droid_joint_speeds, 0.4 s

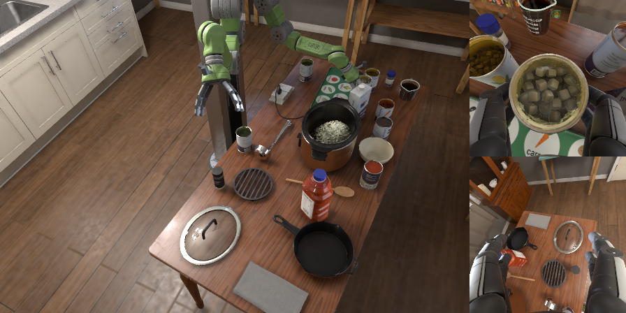R joints 69 -23 84 86 142 129 -123, 285 -623 502, 38 -61 -70, -92 -31 -23, 126, tips 18 -74 147, 18 74 147, -18 74 147, -18 -74 147. L joints -4 -7 25 70 144 61 -75, 603 224 86, 60 22 -77, 34 -94 0, 57, tips 19 37 146, 18 -36 147, -18 -40 147, -18 41 147. Torso joints 816. Base. Camera 832 -1352 1296, -38 54 -75, 87 49 -8

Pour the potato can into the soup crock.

[-0.02, 0.01, 0.00, -0.01, -0.01, -0.01, 0.01, 0.00, 0.000, 0.000, 0.000, 0.000, 0.000, 0.000, 0.000, 0.000, 0.000, 0.000, 0.000, 0.000, -0.33, -0.54, 0.40, 0.62, -0.26, 0.66, -0.19, 0.67, 0.000, 0.000, 0.000, 0.000, 0.000, 0.000, 0.000, 0.000, 0.000, 0.000, 0.000, 0.000, 0.000, 0.000, 0.000, 0.000]
